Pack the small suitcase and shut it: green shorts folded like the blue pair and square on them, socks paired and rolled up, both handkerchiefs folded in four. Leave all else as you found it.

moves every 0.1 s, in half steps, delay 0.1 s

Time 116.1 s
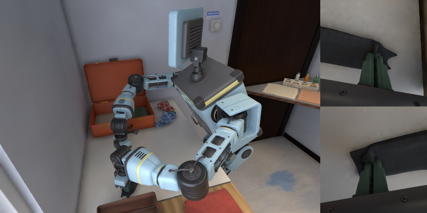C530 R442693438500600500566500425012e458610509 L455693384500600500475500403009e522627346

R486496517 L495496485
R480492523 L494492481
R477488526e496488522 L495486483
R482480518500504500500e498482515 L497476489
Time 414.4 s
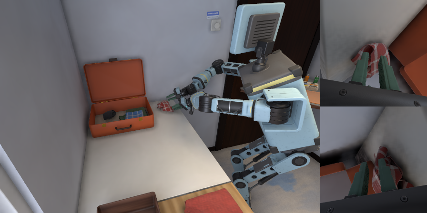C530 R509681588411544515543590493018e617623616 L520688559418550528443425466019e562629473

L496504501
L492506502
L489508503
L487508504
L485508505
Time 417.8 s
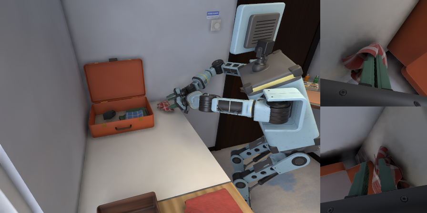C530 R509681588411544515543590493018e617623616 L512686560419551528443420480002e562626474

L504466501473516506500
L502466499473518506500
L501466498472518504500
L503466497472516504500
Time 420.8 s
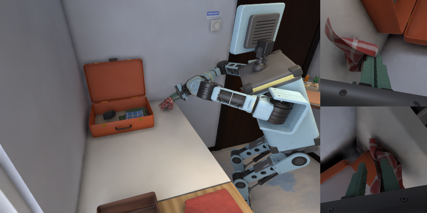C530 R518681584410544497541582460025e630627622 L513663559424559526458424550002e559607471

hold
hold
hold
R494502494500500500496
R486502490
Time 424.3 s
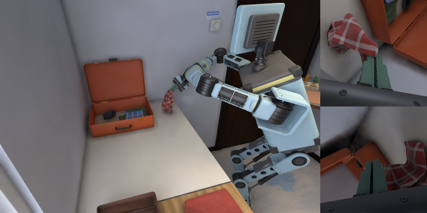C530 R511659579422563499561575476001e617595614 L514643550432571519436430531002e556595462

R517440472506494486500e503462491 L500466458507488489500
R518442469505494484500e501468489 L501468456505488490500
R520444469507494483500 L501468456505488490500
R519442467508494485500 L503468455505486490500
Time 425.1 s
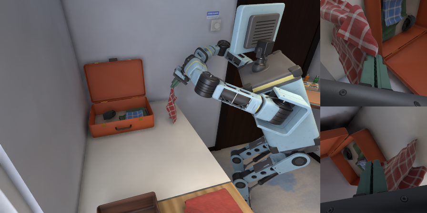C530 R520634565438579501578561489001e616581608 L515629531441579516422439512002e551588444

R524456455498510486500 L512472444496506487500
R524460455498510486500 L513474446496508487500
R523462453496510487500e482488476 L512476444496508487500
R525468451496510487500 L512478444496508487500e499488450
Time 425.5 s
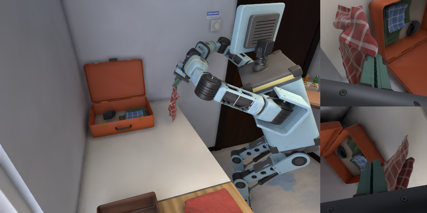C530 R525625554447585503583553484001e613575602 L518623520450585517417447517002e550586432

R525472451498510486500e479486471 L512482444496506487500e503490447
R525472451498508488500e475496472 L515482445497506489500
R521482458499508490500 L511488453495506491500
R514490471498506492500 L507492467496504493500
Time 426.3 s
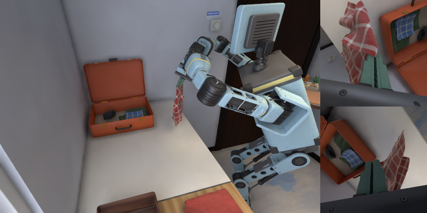C530 R532617539458590504588542476001e607573594 L522617505461590518413458525002e550584420

hold
hold
hold
hold
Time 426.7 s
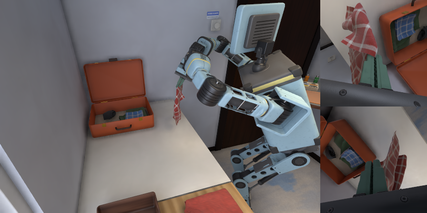C530 R532617539458590504588542476001e607573594 L522617505461590518413458524002e550584420

hold
hold
hold
hold
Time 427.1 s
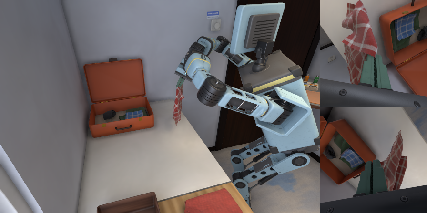C530 R532617539458590504588542476001e607573594 L522617505461590518413458524002e550584420

hold
hold
hold
hold
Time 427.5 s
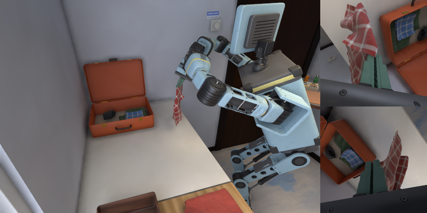C530 R532617539458590504588542476001e607573594 L522617505461590518413458525002e550584420

hold
hold
hold
hold
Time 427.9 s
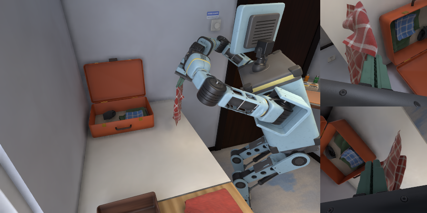C530 R532617539458590504588542476001e607573594 L522617505461590518413458525002e550584420

hold
hold
hold
hold
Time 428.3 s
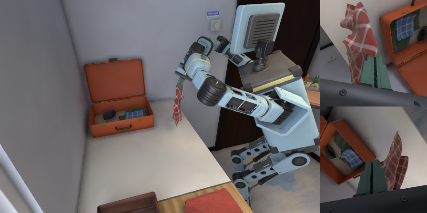C530 R532617539458590504588542476001e607573594 L522617505461590518413458525002e550584420

L498502499500500500509
hold
L498502492500500500509
L497502489
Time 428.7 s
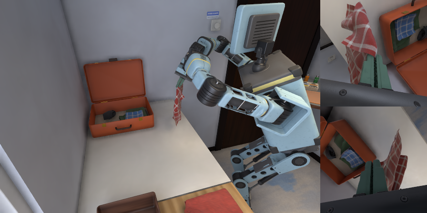C530 R532617539458590504588542476001e607573594 L522617505462590518413458524002e550585420

L493502485
L493504485
L493504485
L493502485
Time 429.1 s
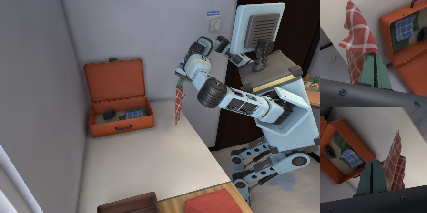C530 R532617539458590504588542476001e607573594 L522618502462590519413458524002e550585417

hold
hold
hold
hold
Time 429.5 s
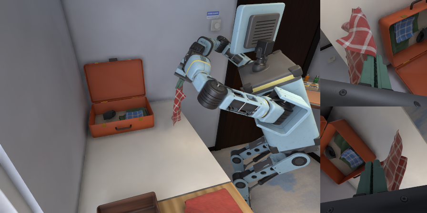C530 R532617539458590504588542476001e607573594 L521618501462590519413458524002e550585416

hold
hold
hold
hold
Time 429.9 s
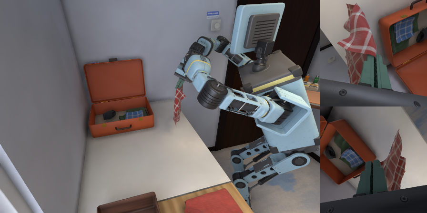C530 R532617539458590504588542476001e607573594 L521618501462590519413458524002e550585416

hold
hold
hold
hold
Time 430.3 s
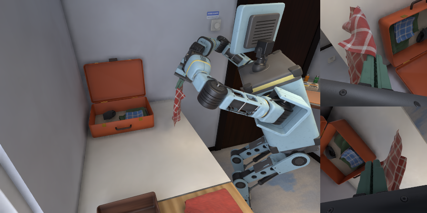C530 R532617539458590504588542476001e607573594 L521618501462590519413458524002e550585416

hold
hold
hold
hold
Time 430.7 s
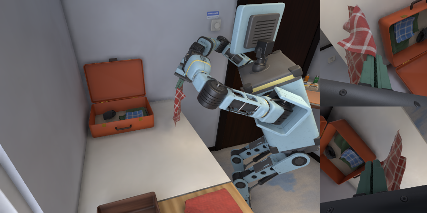C530 R532617539458590504588542476001e607573594 L521618501462590519413458524002e550585416

hold
hold
hold
hold
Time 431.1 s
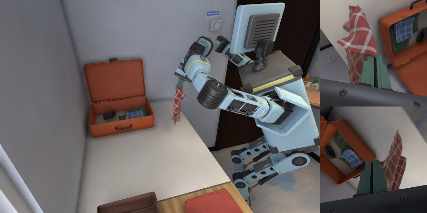C530 R532617539458590504588542476001e607573594 L521618501462590519413458524002e550585416

hold
hold
hold
hold
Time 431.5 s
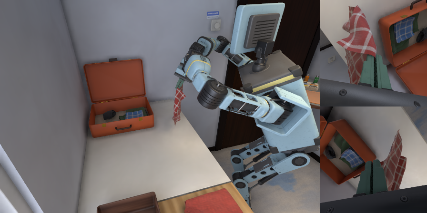C530 R532617539458590504588542476001e607573594 L521618501462590519413458524002e550585416

hold
hold
hold
hold
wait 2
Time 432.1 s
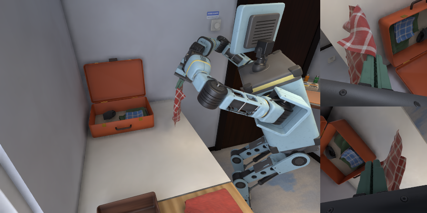C530 R532617539458590504588542476001e607573594 L521618501462590519413458524002e550585416

hold
L497502490
L495502483
L492502480
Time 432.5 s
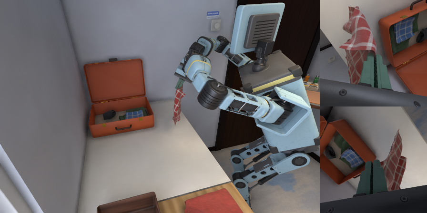C530 R532617539458590504588542476001e607573594 L521618499462590519413458524002e550586415

L492500480
L492500481
L494502481
L494502481
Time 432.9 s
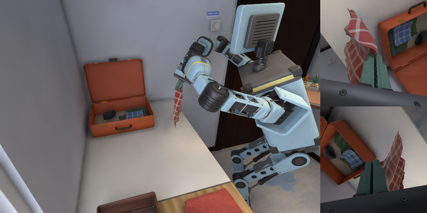C530 R532617539458590504587542476001e607573594 L520618495462590519413458524002e550587411

L494502481
L492500481
L493500483
L497502489
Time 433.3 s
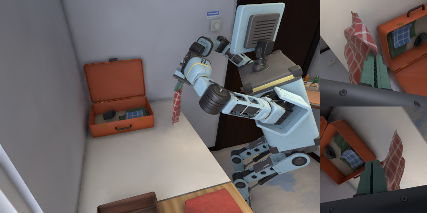C530 R532617539458590504587542476001e607573594 L518617492462590519413458524002e551587408

hold
hold
hold
hold
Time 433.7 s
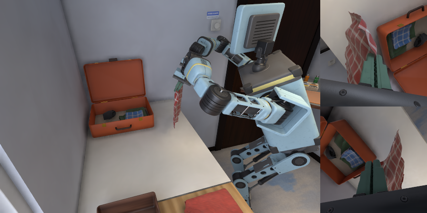C530 R532617539458590504587542476001e607573594 L519618491462590519413458524002e551587407

hold
hold
hold
hold
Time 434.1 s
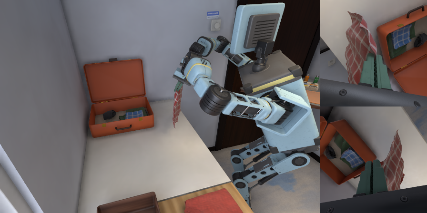C530 R532617539458590504587542476001e607573594 L519618491462590519413458524002e551587407

hold
hold
hold
hold
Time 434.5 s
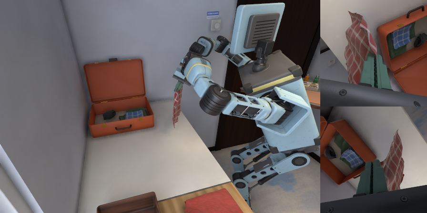C530 R532617539458590504587542476001e607573594 L519618491462590519413458524002e551587407

hold
hold
hold
hold
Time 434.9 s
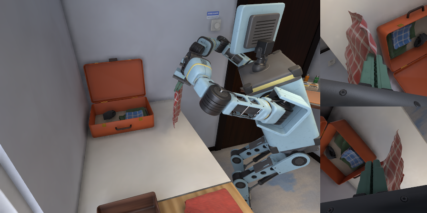C530 R532617539458590504587542476001e607573594 L519618491462590519413458524002e551587407

hold
hold
hold
hold
hold
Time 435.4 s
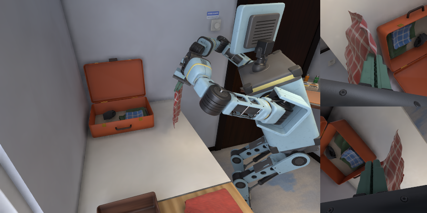C530 R532617539458590504587542476001e607573594 L519618491462590519413458524002e551587407

hold
L495502491e504494493
L493502483
L494500479
L494500481
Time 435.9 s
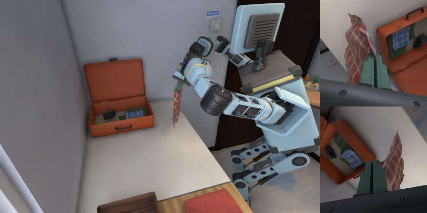C530 R532617539458590504588542476001e607573594 L518618489462590519413458524002e551587405

L494500481
L494502481
L492502481
L492500481
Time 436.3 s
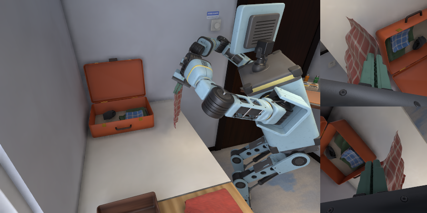C530 R532617539458590504587542476001e607573594 L517618485462590519413458524002e552588402

hold
L499502496
hold
hold
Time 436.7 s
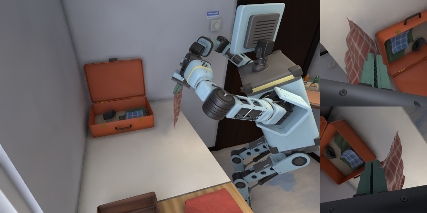C530 R532617539458590504587542476001e607573594 L516618483462590519413458524002e552588401

hold
hold
hold
hold
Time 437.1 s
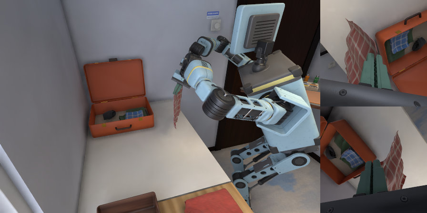C530 R532617539458590504587542476001e607573594 L516618483462591519413458524002e552588401

hold
hold
hold
hold
hold
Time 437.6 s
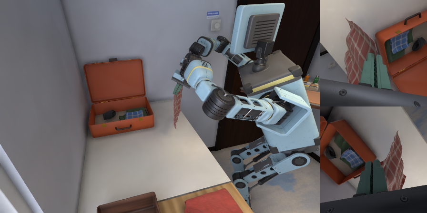C530 R532617539458590504587542476001e607573594 L516618483462591518413458524002e552588401

hold
L498500501498500501490
L499500502
hold
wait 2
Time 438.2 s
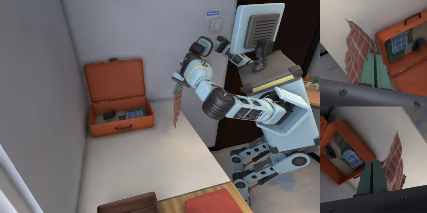C530 R532617539458590504587542476001e607573594 L516618484462591518413458525002e552588401

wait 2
B503501503
B511503512
B523506525
B535509538
B545512549
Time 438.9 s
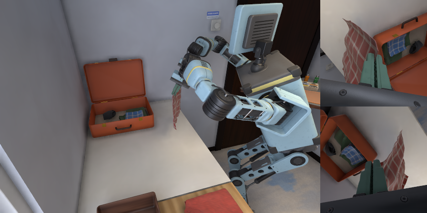C530 R523617533457590502588543481001e591573590 L511617477460590516412458520002e549588394

B553514558
B558516565
B562518569
B562519569
